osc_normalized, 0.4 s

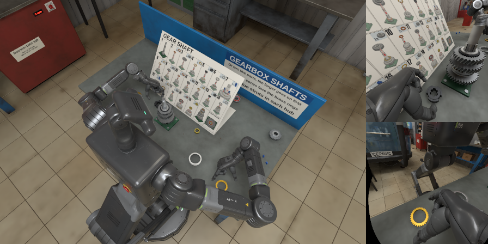R 264 -321 835, -40 -33 -86, -64 77 1, 70, tips 15 -11 123, 15 105 124, 6 44 74, -10 40 66, -22 39 60. L 411 296 842, -31 -40 -86, -80 60 0, 44, tips 15 -7 120, 15 -87 121, 6 -43 74, -10 -40 66, -21 -39 59. Base. Camera -97 -366 1924, 38 33 -86, 65 -76 -1

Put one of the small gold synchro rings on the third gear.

[-0.032, -0.016, -0.036, 0.000, 0.000, 0.000, -0.25, 0.001, 0.067, 0.004, 0.000, -0.050, 0.007, 0.000, 0.000, 0.000, 0.000, 0.000, 0.000, 0.000, 0.000, 0.000, 0.000, 0.000, 0.000, 0.000, 0.000, 0.000, 0.09, 0.000, 0.000, 0.000, 0.000, 0.000, 0.000, 0.000, 0.000, 0.000, 0.000, 0.000, 0.000, 0.000, 0.000, 0.000, 0.000, 0.000, 0.000]
